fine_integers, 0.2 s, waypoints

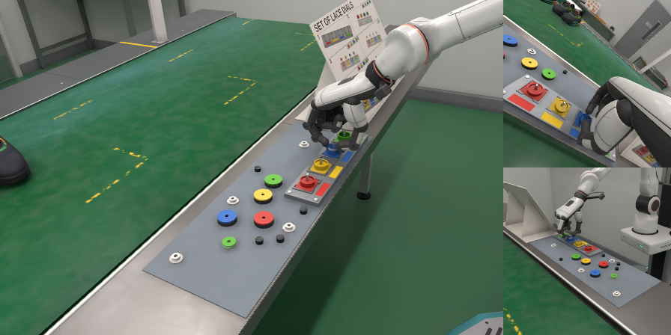R 632 76 28, 4 0 -100, 99 16 4, 7, tips 24 45 155, 25 84 157, 9 62 97, -14 58 86, -30 57 78. Camera 183 839 551, 57 -61 -55, -76 -65 -6
63189,7649,2792,20159,23698,476,669,2415,4491,15510,2519,8423,15730,910,6158,9730,-1372,5787,8643,-3044,5692,7821

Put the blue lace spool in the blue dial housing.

63189,7688,2564,20225,23628,495,335,2414,4640,15460,2566,8164,15566,900,6160,9810,-1384,5810,8612,-3005,5688,7888
